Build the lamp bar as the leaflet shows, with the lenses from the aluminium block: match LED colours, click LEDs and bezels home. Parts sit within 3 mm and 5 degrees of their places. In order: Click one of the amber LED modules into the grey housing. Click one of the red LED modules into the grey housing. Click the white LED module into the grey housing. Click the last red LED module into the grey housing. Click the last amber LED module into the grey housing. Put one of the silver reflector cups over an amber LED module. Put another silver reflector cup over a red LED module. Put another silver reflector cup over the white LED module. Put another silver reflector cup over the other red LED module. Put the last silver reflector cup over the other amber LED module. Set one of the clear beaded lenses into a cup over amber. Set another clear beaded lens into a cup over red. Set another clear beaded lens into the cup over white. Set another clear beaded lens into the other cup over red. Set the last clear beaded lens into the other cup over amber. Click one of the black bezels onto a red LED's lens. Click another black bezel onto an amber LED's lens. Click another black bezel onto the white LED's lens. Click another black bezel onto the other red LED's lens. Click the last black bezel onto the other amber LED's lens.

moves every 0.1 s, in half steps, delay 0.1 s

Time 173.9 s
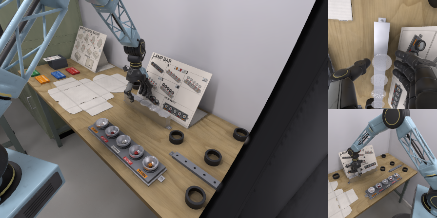C535 R467634478502600502568497573061t500456676i530541678m500541678r470541678e437490394

Rt500505500i500495500m500495500r500495500
Rt500505500i500495500m500495500r500495500
Rt500501500i500495500m500499500r500495500
R500500500t500499500i500495500r500495500
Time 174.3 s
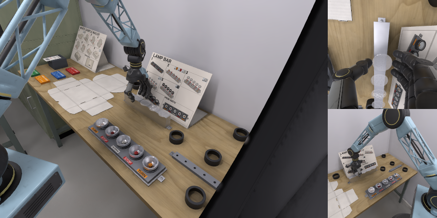C535 R467634478502600502568497573054t500460676i530535678m500538678r470535678e437490394

Rt500499500i500494500r500495500
Ri500495500r500495500
Ri500495500r500495500
Ri500495500r500495500
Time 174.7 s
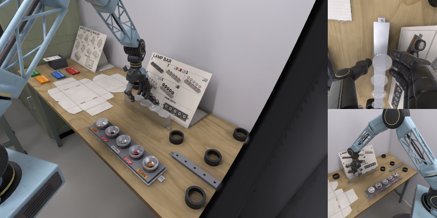C535 R467634478502600502568497573055t500459676i530529678m500538678r470529678e437490394

Ri500495500r500495500
Ri500495500r500495500
Ri500495500r500495500
Ri500495500r500495500
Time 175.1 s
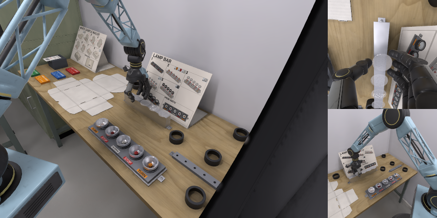C535 R467634478502600502568497573055t500459676i530524678m500538678r470524678e437490394

Ri500494500r500495500
Ri500499500r500499500
Rt500504499i500499499m500498499r500499499
Rt500508499i500498499m500496500r500498499
Rt500510498i500496498m500496499r500497498
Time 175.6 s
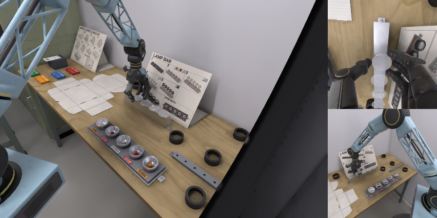C535 R467634478502600502568497573054t500460676i530521678m500537678r470522678e437490394

hold
Ri500495499m500495499r500496499
Ri500495499
Rr500495499
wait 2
R500484500
